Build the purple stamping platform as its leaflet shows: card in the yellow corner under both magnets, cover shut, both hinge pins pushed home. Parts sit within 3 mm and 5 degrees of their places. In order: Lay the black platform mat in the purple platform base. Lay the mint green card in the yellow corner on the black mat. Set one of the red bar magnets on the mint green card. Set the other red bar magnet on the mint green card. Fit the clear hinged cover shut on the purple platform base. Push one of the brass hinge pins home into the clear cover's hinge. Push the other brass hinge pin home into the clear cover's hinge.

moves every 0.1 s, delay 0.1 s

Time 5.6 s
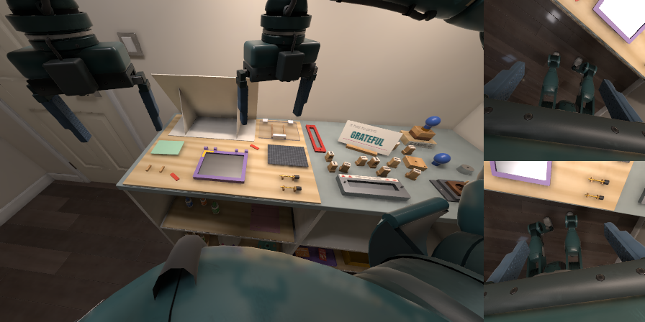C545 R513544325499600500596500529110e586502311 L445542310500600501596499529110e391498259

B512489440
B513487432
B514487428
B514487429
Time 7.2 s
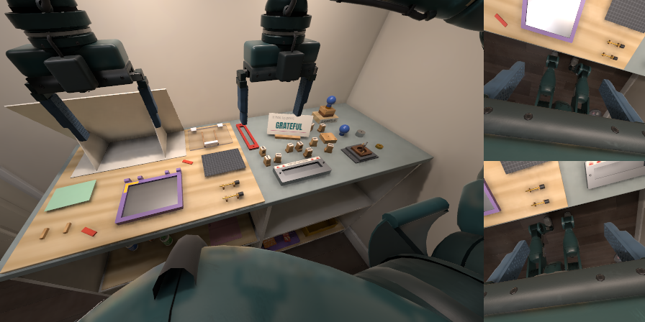C545 R513544325499600500596501529110e586502310 L442541313502600500589498545101e390498259

L479495526498464496460e502499502
L479495527498462496460e503498502
L479495527499461495460e503499503
L479495528500461495460e503500503
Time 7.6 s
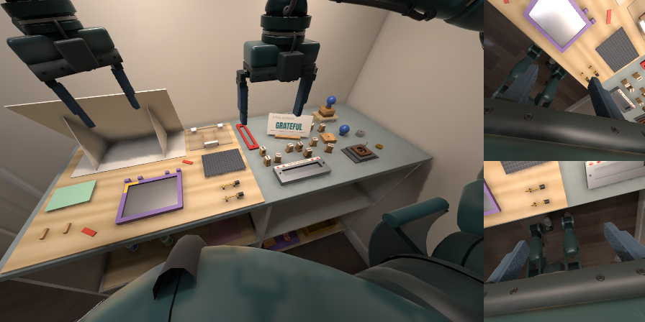C545 R513544325499600500596501529110e586502310 L433539324510600500553495585065e391498260

L478495529501462495467e503500503
L478494529502462496500e503499503
L478495529502462496500e504499503
L478496529503462496500
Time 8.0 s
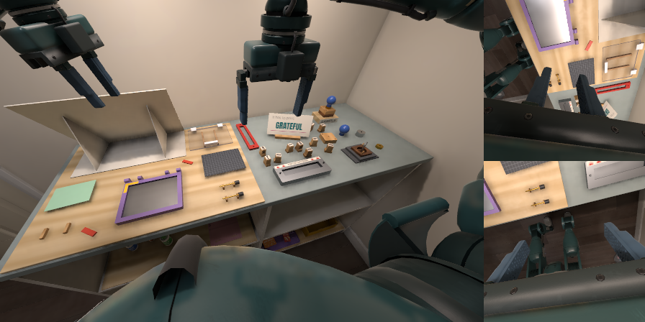C545 R513544325499600500596501529110e586502310 L424537336515599508500492600032e393498262

L477497529504462496500
L476498530504462497500
L475500530504461497500
L475500529505461497500
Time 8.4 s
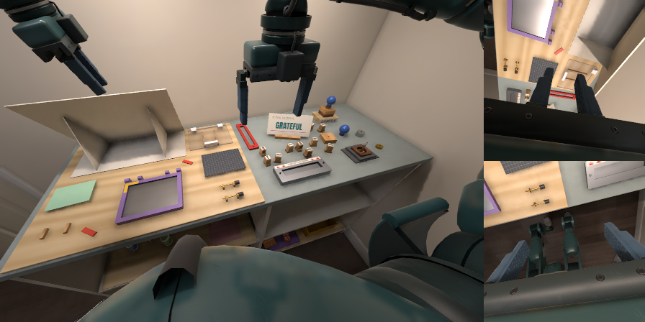C545 R513544325499600500596501529110e586502310 L414536348512597521447489584032e395498265

L474500529506462498500
L475500529506462499500
L474500528506462501500e517499515
L474500528506462501500e522500518
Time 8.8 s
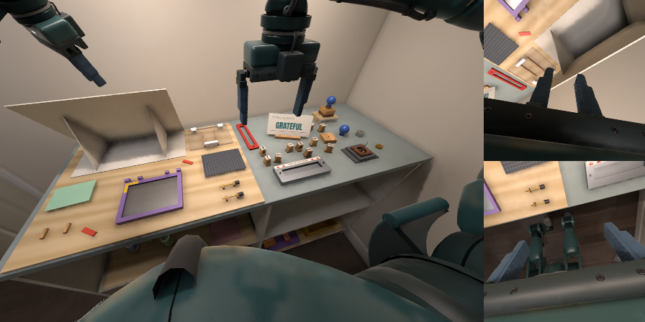C545 R513544325499600500596501529110e586502310 L403536360499595531410486542032e400499269

L474499527506463502500e524507522
L478500523505468501500e522514523
L483501517504476501500e519513521
L491500509502487501500
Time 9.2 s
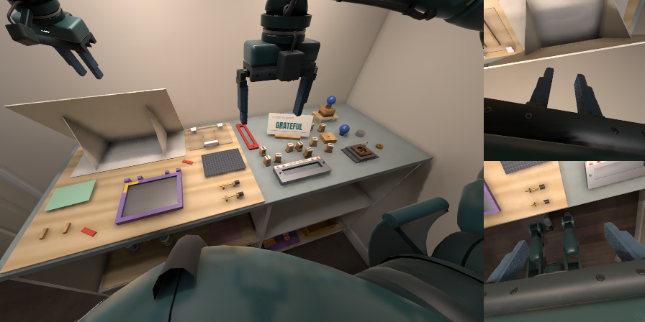C546 R513544325499600500596501529110e586502310 L394536369483593534401484497032e409503278

hold
L500500500
L500501500500500500500
R500502501500500500460 L502501500500501500500
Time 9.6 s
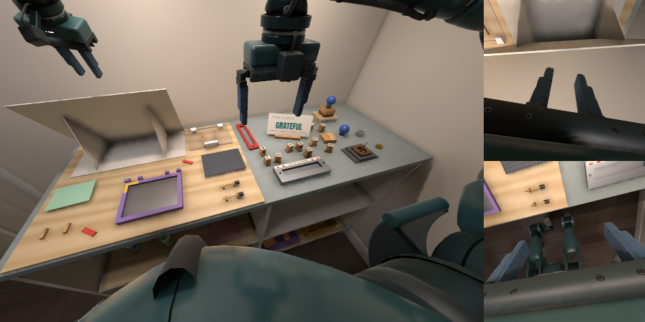C545 R513544325499600500596501529110e586502310 L393536370481592533402483492032e411504280

R498509506500500501460 L511503495498510501500
R496517512500500503460 L523505488497520501500
R494525517500500504460 L534507481496529501500
R493530520500500504460 L541508477495535502500
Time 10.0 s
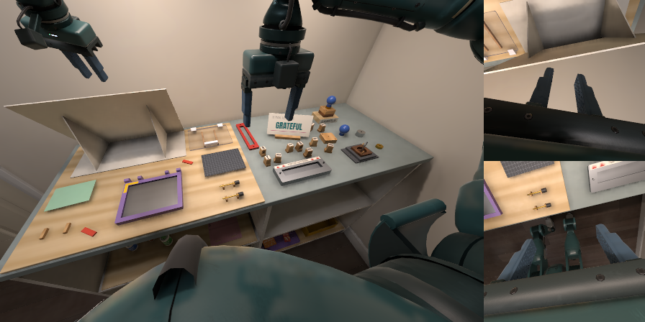C545 R511551330496600500596504529080e586506312 L401538366488593534403481518032e405500274

R492532522500500504460 L544509476495538503500
R492532523501501505461e498514507 L545510476495538503500
R492533523501501505500e498514507 L544512477496538504500
R492532522501500505500e498515507 L541515479496538505500
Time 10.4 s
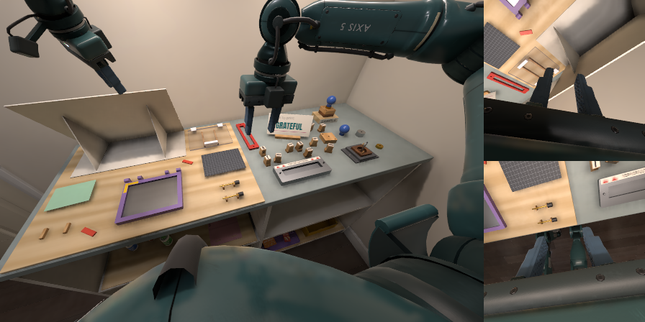C545 R508564339490599500595510528044e585512316 L420542356500595531428479566032e399498268

R492532522500500505500 L538521484497539505500
R492532522500500505500 L534528490498538505500
R492533523500500505500 L531535495499538505500
R492533523501500505500 L529540499500538506500
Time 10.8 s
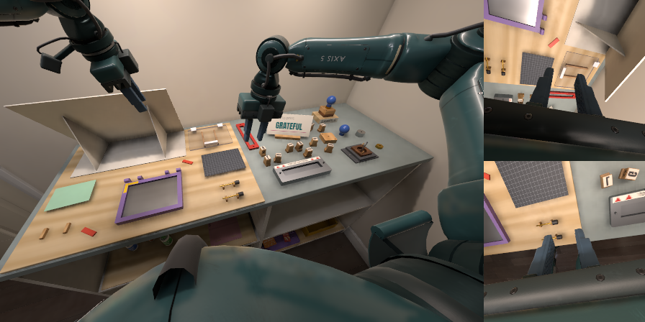C545 R504578348483598500594517528032e583520319 L434553352508596526476477594032e397503270

R493532523501500504500 L528541500500538505500e505519516
R493532522501500504500 L527541500500538505500e507519516
R492532521501501505500 L527541500502539505500e507521516
R492533520500501505500 L528542501503539505500e507524515
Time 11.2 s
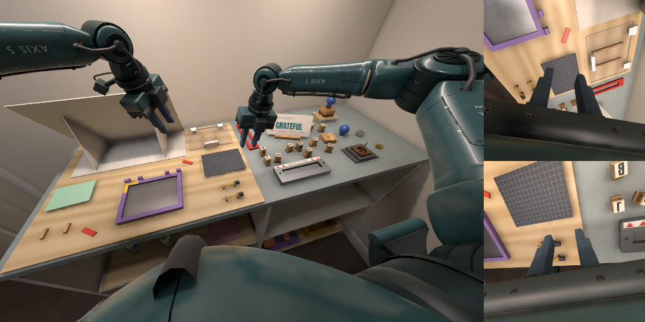C545 R501592358477597501593522528032e580527322 L446571352513597521531476592032e400512277

R494532516500500503500 L528541501504538504500e508525515
R497531512501500502500 L527541501505538503500e508527514
R498526506 L527541501505538503500e510526513
R500520502500500501500 L526541501505537503500e512528513
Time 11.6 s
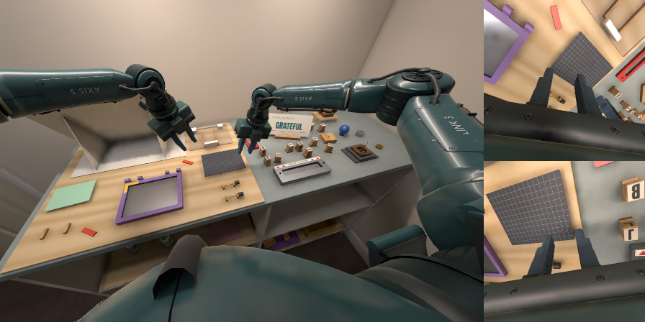C545 R499604363473596501593525528032e576534324 L457588352519597518576474560032e403522283

R500510500 L522540500504531502500e512524511
R500504500 L516538500503522501500e510525509
L509531500502512501500e506520505
L504524499501506500500e503515503
